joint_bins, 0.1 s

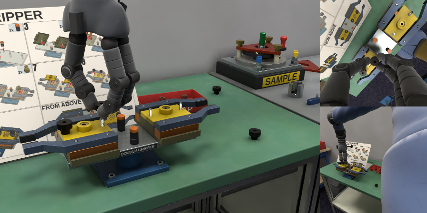R joints 126 4 -111 102 -65 31 -9, 658 164 138, 0 0 -100, -96 -29 0, 14, tips 0 -19 176, 15 18 179, -15 17 178. Torso joints 544. Camera 179 495 362, 66 -65 -38, -70 -71 0

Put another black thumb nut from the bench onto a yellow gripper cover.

127 128 128 128 128 127 128 0 128 128 128 128 128 128 128 128 128 128
